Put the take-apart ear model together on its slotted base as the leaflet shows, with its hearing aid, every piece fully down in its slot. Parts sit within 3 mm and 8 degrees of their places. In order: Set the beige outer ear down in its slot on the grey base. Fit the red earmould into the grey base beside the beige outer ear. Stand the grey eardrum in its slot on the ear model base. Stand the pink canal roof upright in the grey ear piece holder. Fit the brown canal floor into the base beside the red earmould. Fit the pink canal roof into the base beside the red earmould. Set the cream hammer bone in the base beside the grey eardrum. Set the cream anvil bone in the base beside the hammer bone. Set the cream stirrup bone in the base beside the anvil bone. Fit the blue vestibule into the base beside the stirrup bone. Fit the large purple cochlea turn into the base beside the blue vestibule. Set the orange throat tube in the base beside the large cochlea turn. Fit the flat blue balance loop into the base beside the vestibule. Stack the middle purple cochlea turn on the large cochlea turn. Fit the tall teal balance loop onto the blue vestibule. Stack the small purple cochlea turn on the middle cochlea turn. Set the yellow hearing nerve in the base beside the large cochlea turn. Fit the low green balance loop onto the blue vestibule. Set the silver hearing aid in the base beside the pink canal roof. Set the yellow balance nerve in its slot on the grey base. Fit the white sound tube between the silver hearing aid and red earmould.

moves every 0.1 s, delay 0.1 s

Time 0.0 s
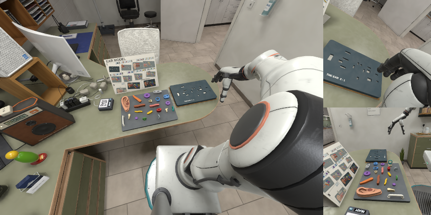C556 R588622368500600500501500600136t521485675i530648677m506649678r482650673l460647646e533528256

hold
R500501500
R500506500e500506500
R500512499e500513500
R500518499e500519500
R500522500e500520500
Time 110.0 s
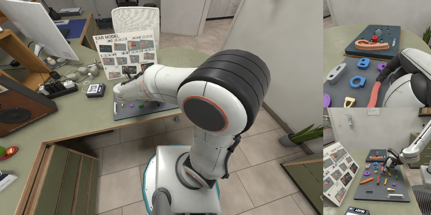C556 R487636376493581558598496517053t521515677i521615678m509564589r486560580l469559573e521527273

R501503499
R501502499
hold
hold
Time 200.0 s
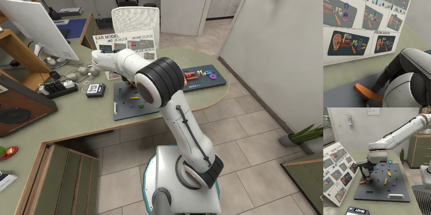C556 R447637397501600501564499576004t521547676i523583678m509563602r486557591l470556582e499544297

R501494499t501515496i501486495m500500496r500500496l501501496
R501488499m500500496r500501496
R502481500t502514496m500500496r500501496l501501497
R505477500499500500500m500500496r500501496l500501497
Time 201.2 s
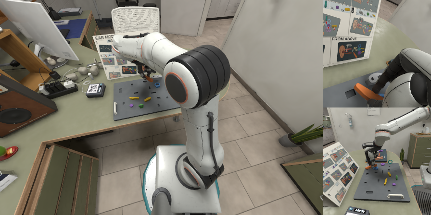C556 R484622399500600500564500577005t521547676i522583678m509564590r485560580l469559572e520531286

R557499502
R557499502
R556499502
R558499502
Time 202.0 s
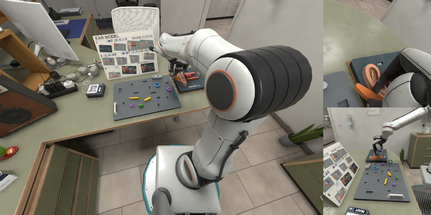C556 R533627404500600500564500577005t521547676i522583678m509564589r485560580l469559572e535531279

R557499502
R557498502
R556499502
R556499502
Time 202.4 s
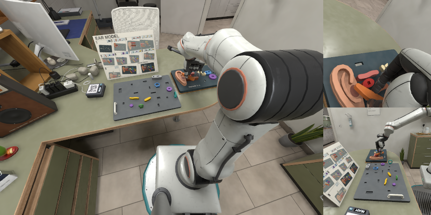C556 R554627405500600500564500577005t521547676i522583678m509564589r485560580l469559572e538531277

R557499502
R555499502
R550501502
R544504502
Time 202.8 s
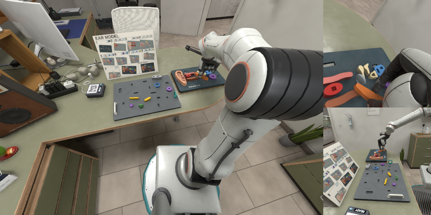C556 R578628406499600500564500577005t521547676i522583678m509564589r485560580l469559572e542531280

R530509502
R518513501
R508514500
R503511499
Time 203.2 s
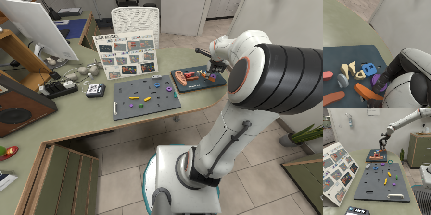C556 R587633406500600500564500577005t521547676i522583678m509564589r485560580l469559572e545532283

R500505500501500500500
R499500500
hold
hold
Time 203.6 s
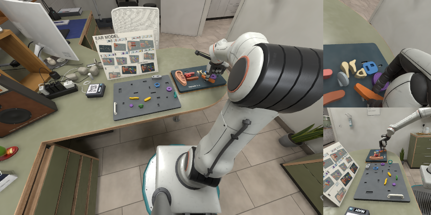C556 R587635406500600501564500577005t521547676i522583678m509564589r485560580l469559572e545532284

hold
hold
hold
R499500499
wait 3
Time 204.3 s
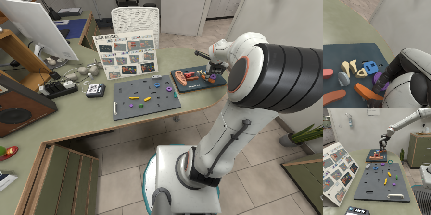C556 R587635406500600501564499577005t521547676i522583678m509564589r485560580l469559572e545532284

R499500500501500499500
R499502500502500498500
R498504499502500498500
R499504499
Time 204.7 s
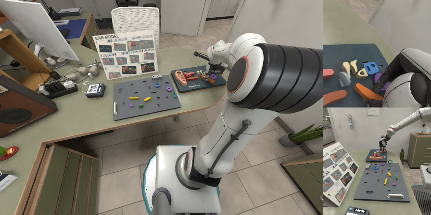C556 R587636406502600503564497577005t521547676i522583678m509564589r485560580l469559572e544532283

R500504499501500500500
R501505499
R500505499
R500504499
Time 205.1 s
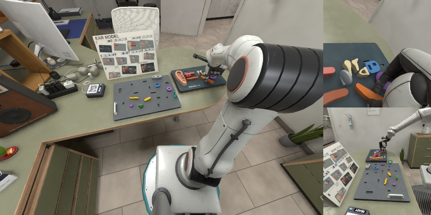C556 R587638407502600504564496577005t521547676i522583678m509564589r485560580l469559572e544532284

R500503499
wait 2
R500500499t501507498i501493498
R500499499t500499500i500499500
Ri500501500
Rt500499500i500502500
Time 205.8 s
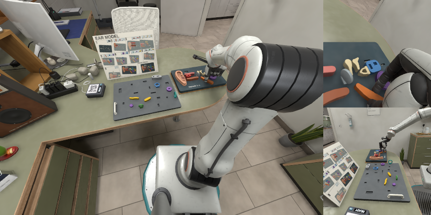C556 R587639406502600504564496577008t521546676i522585678m509564589r485560580l469559572e545532284

Rt500498500i500502500
Rt500497500i499503500
hold
R500497500t500499500i499503500m500498504r500499502l501498503
R498493499m500499505r501496505l500498505
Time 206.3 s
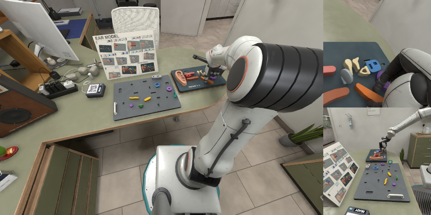C556 R587638407502600504564496577012t521543676i522589678m509563592r486559581l469558574e545532284

R495489498500501500500t501498500i500504500m500498510r500498509l501497508
R486484497500503500500t501493500i500508500m500500507r500499505
R475480496500505500500r500500503l501500504
R462480495499507500500m499500503r500500503l501500502
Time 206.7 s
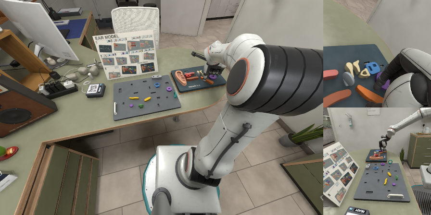C556 R581632406502600504567496574020t521538676i522596678m509562600r486557588l469556581e542531280

R453484493499509500500m499500503l500500502
R448492493499510500500m500500503r500500503l500500502
R447498492499510501500m500500503r500500503l500500502
R446500492498510501500m500500503r500500503
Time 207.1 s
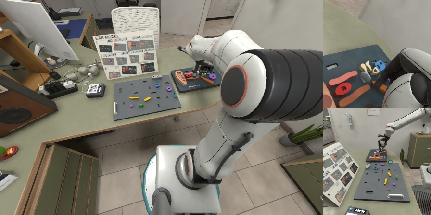C556 R559628403503600504578496563022t521536676i522598678m509562603r486557592l469556583e538531278

R445500492498511501500l501499501
R447500493498511501500l501499501
R446500492498510502500m500500501
R446500492499510502500
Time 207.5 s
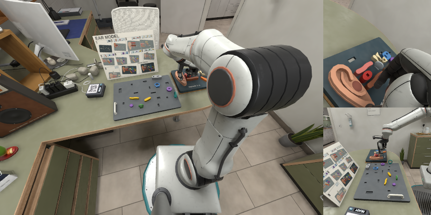C556 R536628400502600502587497549022t521536676i522598678m509562605r486557594l470555585e533532282

R446501492499510502500
R446501493498510502500
R447501493498510501500
R448505492498510501500
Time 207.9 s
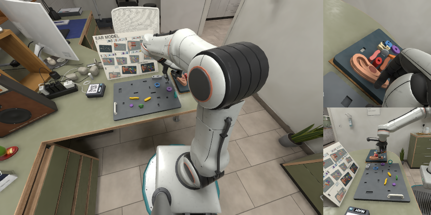C556 R513628397502600501594498535022t521536676i522598678m509562605r486557594l470555585e525535289

R451510492499510502500
R460515494499508502500
R472518496499505502500
R485516497499503502500
